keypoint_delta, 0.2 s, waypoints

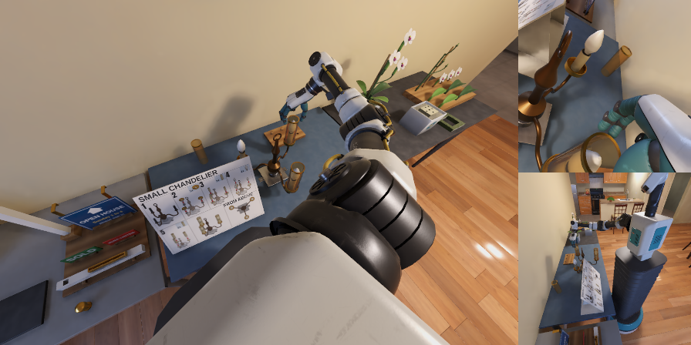R 150 541 623, 0 100 0, -99 0 -11, 60, tips 15 9 124, 24 84 125, 6 84 125, -10 40 66, -21 40 59. Base. Head -44 57. Camera 1547, 0 84 54, 100 0 0

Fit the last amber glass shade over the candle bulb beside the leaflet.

R496460499504500502495500498t500500500i500501500m500500500l500499501 B500500500
